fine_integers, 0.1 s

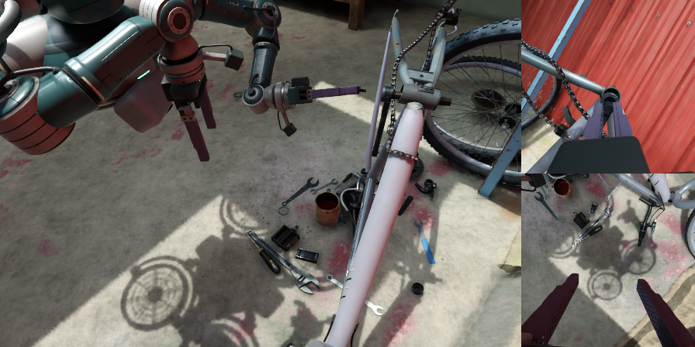R 292 38 694, 0 1 -100, 67 -74 -1, 80. L 398 363 660, 85 51 16, 34 -75 56, 13. Camera 729 -195 1095, -53 42 -73, 71 70 -12
29216,3783,69433,-29210,-11270,-92,8000,39778,36298,66015,16811,10847,23526,1272

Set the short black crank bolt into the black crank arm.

29222,3802,69416,-29209,-11270,-91,8000,40214,36418,66017,16839,10853,23507,0
